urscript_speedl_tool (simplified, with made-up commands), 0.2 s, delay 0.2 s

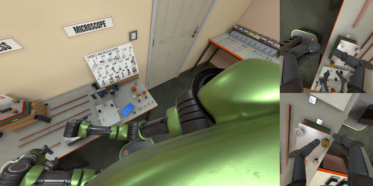R -414 749 136, 0 100 0, 84 0 -55, 33, tips 0 -26 145, 12 24 147, -12 25 146. L -524 692 -34, 0 100 0, -66 0 75, 30, tips 0 24 130, 12 -23 131, -12 -23 131. Base. Camera 879, 0 85 52, 100 0 0

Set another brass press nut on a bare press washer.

right: speedl(in_tool([0.275, 0.045, 0.013, -0.03, 0.01, 0.49]), a=5)
right: rq_move(188)
right: set_thumb([0.000, 0.000, 0.000])
right: set_index([0.000, 0.000, 0.000])
right: set_middle([0.000, 0.000, 0.000])
left: speedl(in_tool([0.000, 0.000, 0.000, 0.00, 0.00, 0.00]), a=5)
left: rq_move(193)
left: set_thumb([0.000, 0.000, 0.000])
left: set_index([0.000, 0.000, 0.000])
left: set_middle([0.000, 0.000, 0.000])
set_base([0.000, 0.000, 0.00])
